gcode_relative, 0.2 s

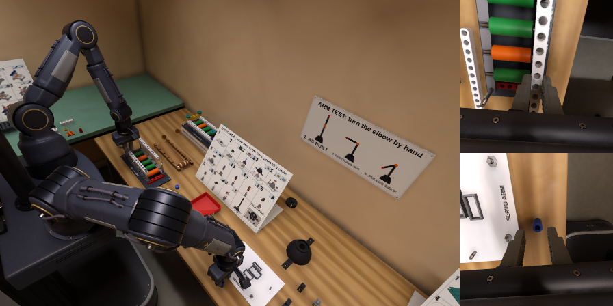R 360 -513 55, 0 0 -100, -100 -3 0, 30. L 360 231 94, 0 3 -100, -100 -3 0, 14. Base. Camera 84 -747 930, 53 54 -65, 76 -64 10

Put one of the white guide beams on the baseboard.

T2 G91 G1 X0.4 Y0.1 Z-14.5 A0.0 B0.0 C0.0 S0.4
